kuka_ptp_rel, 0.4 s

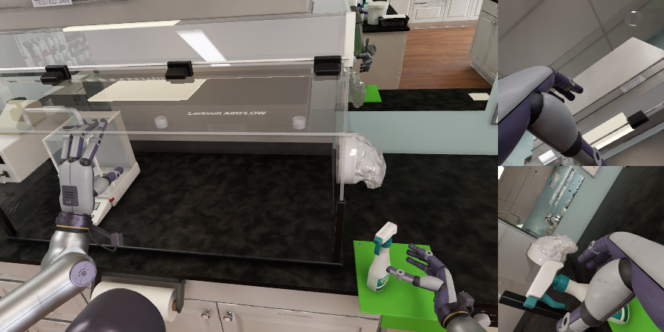R joints 40 10 128 -66 -57 116, 510 -430 168, 64 77 -1, 76 -63 -17, 95, tips 16 -5 137, 28 107 138, 6 108 138, -17 108 134. L joints -28 -12 114 6 -50 -34, 465 242 536, 99 -8 9, 9 0 -100, 106, tips 17 12 136, 28 -115 137, 5 -113 138, -18 -116 133. Camera -121 -176 896, 81 16 -56, 13 -99 -9

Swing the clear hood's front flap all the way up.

R: GRIP(95.6)
L: PTP_REL {A1 -3.03, A2 4.84, A3 -18.60, A4 3.37, A5 10.28, A6 -6.11}
L: SET_index({index_x 0.3, index_y -1.3, index_z 0.0})
L: SET_middle({middle_x 0.0, middle_y -2.8, middle_z -1.4})
